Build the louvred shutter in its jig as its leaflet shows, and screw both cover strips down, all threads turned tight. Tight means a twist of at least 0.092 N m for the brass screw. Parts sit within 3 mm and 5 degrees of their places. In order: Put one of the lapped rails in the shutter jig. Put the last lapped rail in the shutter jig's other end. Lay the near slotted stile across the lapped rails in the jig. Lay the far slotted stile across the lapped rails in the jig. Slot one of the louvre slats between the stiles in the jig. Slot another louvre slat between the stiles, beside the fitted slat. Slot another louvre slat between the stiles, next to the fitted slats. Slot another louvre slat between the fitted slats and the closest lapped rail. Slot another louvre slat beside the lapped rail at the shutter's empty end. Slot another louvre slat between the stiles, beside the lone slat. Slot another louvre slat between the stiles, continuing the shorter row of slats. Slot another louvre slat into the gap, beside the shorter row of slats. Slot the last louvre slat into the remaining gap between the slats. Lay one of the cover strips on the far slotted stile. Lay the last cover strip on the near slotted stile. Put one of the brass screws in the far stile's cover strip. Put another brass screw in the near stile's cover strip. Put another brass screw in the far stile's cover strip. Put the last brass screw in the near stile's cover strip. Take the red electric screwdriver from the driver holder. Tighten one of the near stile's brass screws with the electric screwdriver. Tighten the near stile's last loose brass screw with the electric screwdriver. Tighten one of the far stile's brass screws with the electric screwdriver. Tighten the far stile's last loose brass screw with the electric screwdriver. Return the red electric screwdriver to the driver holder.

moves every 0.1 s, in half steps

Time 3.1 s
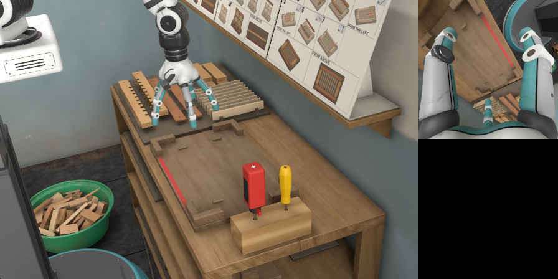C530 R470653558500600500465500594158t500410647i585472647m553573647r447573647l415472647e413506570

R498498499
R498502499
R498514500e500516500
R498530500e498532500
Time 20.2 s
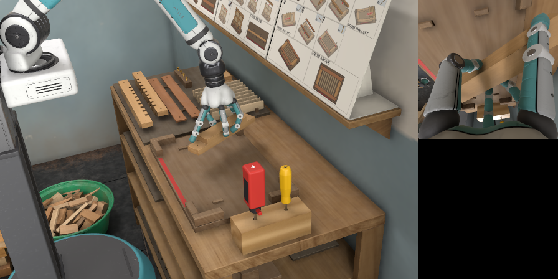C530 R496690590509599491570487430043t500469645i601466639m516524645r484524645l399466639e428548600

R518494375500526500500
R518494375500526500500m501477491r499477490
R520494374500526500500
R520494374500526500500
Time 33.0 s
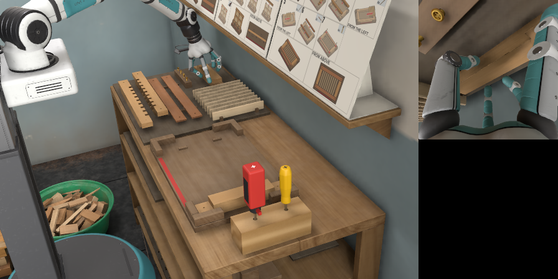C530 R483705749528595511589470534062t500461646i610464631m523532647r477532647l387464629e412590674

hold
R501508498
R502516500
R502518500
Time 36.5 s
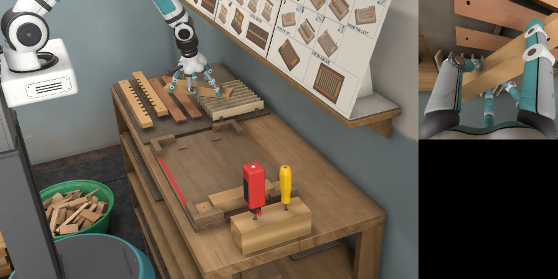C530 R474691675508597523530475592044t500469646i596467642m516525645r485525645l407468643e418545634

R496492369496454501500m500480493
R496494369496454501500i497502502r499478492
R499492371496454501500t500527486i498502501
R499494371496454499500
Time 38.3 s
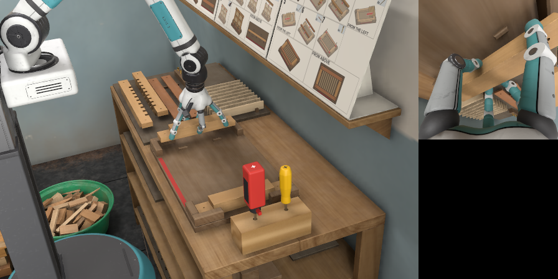C530 R473699620493598519466480592044t500469646i594467643m516525645r484524645l408467643e428548607

R498498500
Rt500527486m506480494
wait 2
R498502499t500526486m507480493r493478492
R498506499502500500500
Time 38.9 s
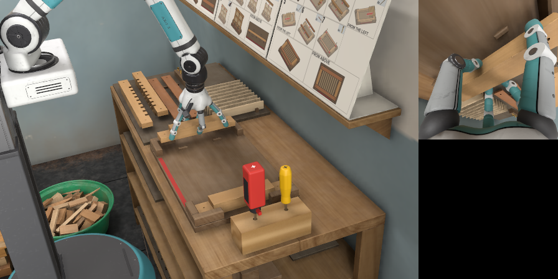C530 R473699620493598519466480592045t500469646i594467643m517525646r484524645l408467643e428548607

R498512499504500499500
R498518499t500527485
R498524499t500529484m505479493r494477492
R498526499
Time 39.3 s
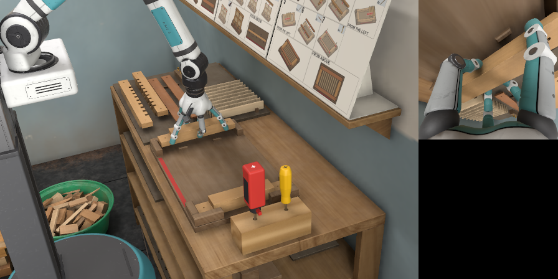C530 R473703620494598520466479591046t500469646i594467643m520524646r482524645l408467644e430551606

R496530501m501478492r497476491
R496524501
R495522503500500500500m483481488r516480488
R495518503i498503501
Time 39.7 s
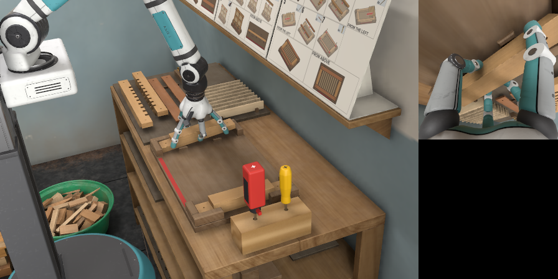C530 R474706620495598520466480592046t500471644i593468643m518526646r482526646l409468644e432553606

Rt500528485m484479487r516478487
R495514505i498502501r513477487
Ri497502501
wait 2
R495508505
R495502505
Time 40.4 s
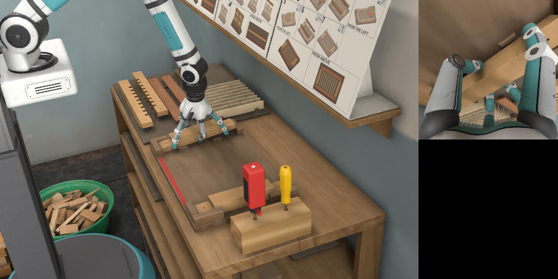C530 R474706619495598519466480592044t500472644i590470644m515527645r486527646l410469645e432554606

R495488503502500501500
R497476503
R498464500
R498460499500500500500m489479489r511478488
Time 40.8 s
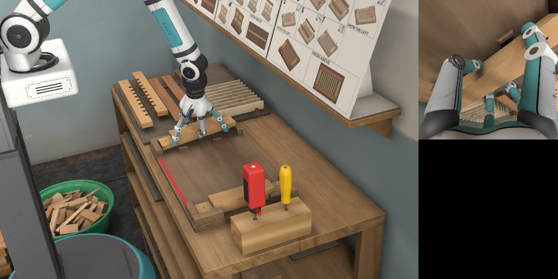C530 R474703620495598520465480592043t500471645i589468644m515526645r486527645l410470645e430551606

R498468499
R500480498t500525486m490480489r510479489
R500490498
hold
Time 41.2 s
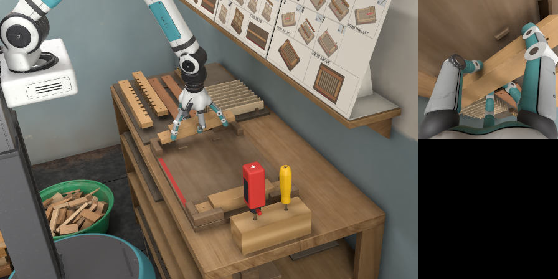C530 R474698619495598519466480592043t500472645i589469644m515527645r486527646l410469645e428548606

R498496499t500524487m491480490r509479490
hold
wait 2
R498502500496500501500m491481491r509480490
R499508502495500503500
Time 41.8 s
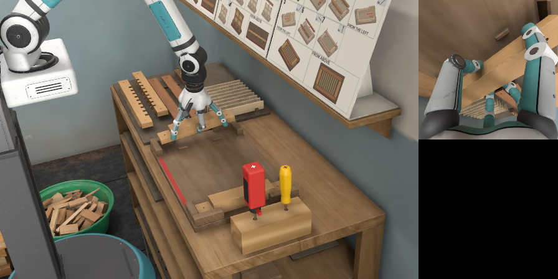C530 R474698619494598518466481592043t500472645i589469644m515527645r486527646l410469645e428548606

R499514504492502508500
R499518504490502509500r508480490
R499516502491502506500
R498510500
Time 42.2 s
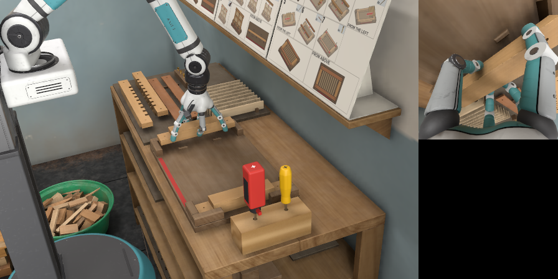C530 R474702620489599512468485593044t500472645i589469644m515527646r486527646l410469645e430551609

R498516499
R498524499
R498530500m494481492r507480491
R499532502
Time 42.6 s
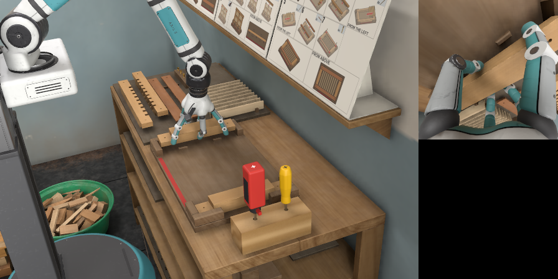C530 R474705620489599512468485594042t500473644i590467643m511527644r490528644l410466644e432554609

R497528503t500521489m495481492r505480492
R497524503
hold
hold
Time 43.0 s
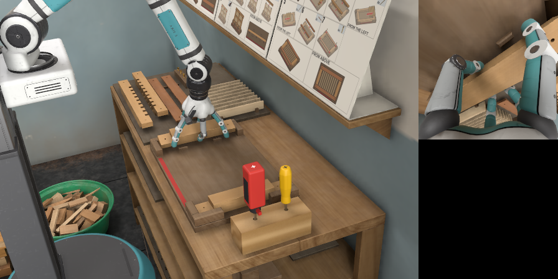C530 R474707619489598514469483593042t500473644i590464643m510528644r492528643l411464644e433555608

Rt500522488m495479492r504478492
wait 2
R497518503495498497500
R497514503
R499508502493498496500
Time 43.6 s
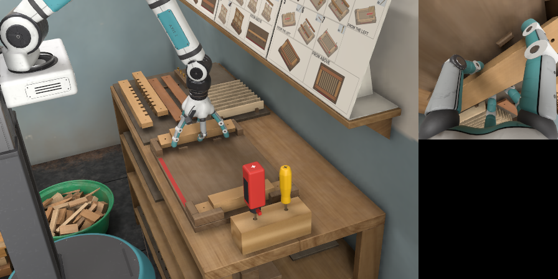C530 R474706619489599513468484593042t500473644i590464643m510528644r492529643l411464644e433555608

R498504500490498494500
R498500500484498491500
R498498500477498489500
R499496502477500489500
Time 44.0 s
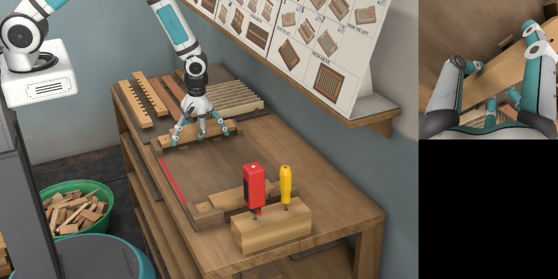C530 R474706619494600502467497594042t500474644i590466643m510529645r491529645l410467644e431553612

R499498504481500490500t500520489r504478491
R499496502488500494500
Rt500518491m496480492r503479492
R500496500
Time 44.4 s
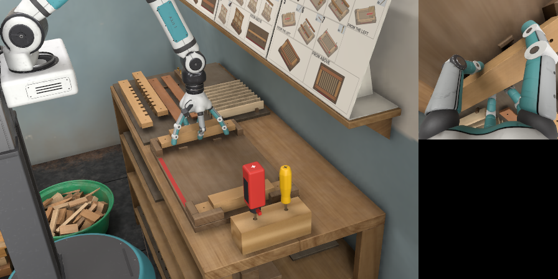C530 R474706619497600495467504594042t500474644i590466643m510529645r491529645l410467644e430552615

Rt500517492m497481492r503480492
Rt500516492
R500500500m497482492r503481492
R500502500t500515493m497482493r502481493
R498506500498500499500m497483493
R498512500t500514493r502482493
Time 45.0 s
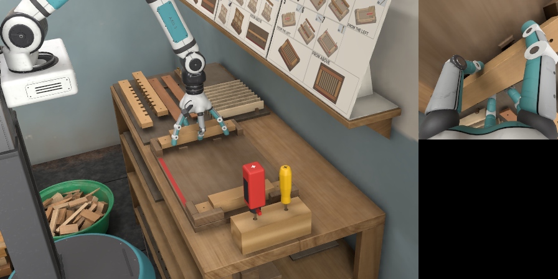C530 R474707619498600494467505594043t500474644i590466643m510529645r491529645l410467644e431553616

R498514500498500500500m498483493
R498514500
R498508500
R498504500
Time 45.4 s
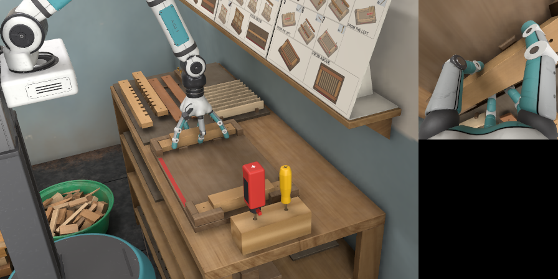C530 R474710619497600493467506594043t500474644i590466643m510529645r491529645l410467644e432555616

hold
hold
R498498500
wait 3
Rt500508496i499503501m497491496r503490496l501502501
Rt500501500i500501500m500498500r500498500l500501500
Rt500499500i500501500m501500500r499500500l500501500
